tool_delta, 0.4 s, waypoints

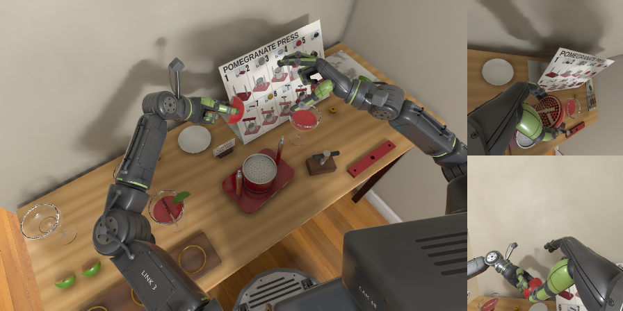R 124 523 495, -92 39 -5, -28 -56 78, 96, tips 15 -9 124, 24 103 125, 7 103 125, -10 40 66, -21 39 59. L -23 652 528, 95 32 4, 26 -69 -67, 70, tips 15 -7 124, 24 -91 126, 6 -92 125, -10 -43 56, -22 -41 51. Base. Camera 915, -2 87 50, 100 2 0

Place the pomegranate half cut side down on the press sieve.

R500500500500500500499t500500501i500500500m500500500r500500499l500500500 L527560521470531490485t500487500i500508500m500506500r500500500l500500500 B500500500
